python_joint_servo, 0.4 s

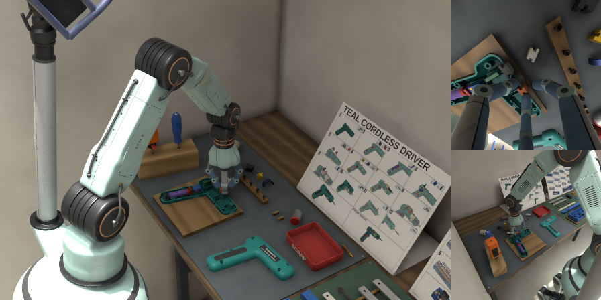R joints -21 25 111 -10 38 89, 407 148 37, -2 -6 -100, 49 -87 4, 26, tips 0 -23 147, 18 10 147, -16 10 146. Torso joints 256. Base. Camera -339 -1124 1263, 41 69 -59, 86 -51 0
arm.servo_j([-0.360, 0.442, 1.932, -0.167, 0.668, 1.549])
arm.gripper.move(0.026)
arm.move_thumb(0.000, -0.023, 0.147)
arm.move_index(0.018, 0.010, 0.147)
arm.move_middle(-0.016, 0.010, 0.146)
torso.move(0.256)
base.move(0.000, 0.000, 0.000)

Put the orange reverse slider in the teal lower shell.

arm.servo_j([-0.359, 0.443, 1.930, -0.167, 0.668, 1.548])
arm.gripper.move(0.008)
arm.move_thumb(0.000, -0.010, 0.143)
